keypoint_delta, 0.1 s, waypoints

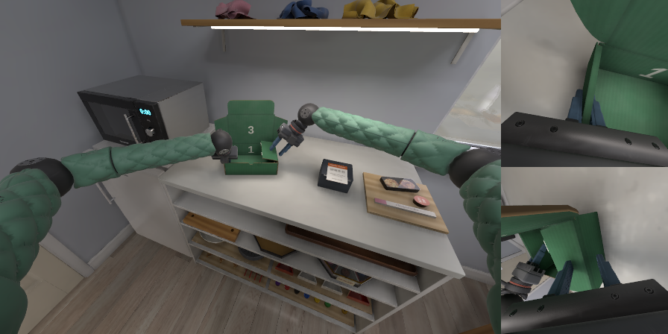R 120 474 718, -56 83 0, 83 56 0, 44. L -113 532 723, 0 82 57, 100 0 1, 9. Base. Head 0 38. Camera 558, 0 62 78, 100 0 0

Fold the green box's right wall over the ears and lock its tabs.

R470493500526526500545511500 L501504499494498503503498503 B500500500 E500501
